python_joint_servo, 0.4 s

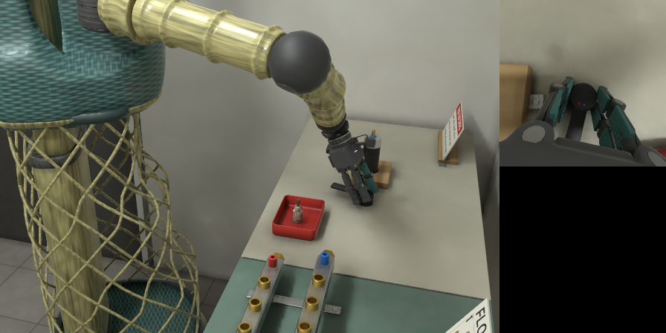R joints 86 47 56 111 42 71 123, 702 -298 31, 39 -32 -86, -64 -77 0, 42. Torso joints 847. Base. Camera 203 -1614 842, 12 87 -47, 99 -14 0
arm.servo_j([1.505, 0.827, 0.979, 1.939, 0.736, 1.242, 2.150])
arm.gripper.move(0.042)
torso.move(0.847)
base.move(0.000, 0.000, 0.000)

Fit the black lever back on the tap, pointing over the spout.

arm.servo_j([1.598, 0.834, 1.006, 2.005, 0.809, 1.284, 2.069])
arm.gripper.move(0.032)
torso.move(0.846)
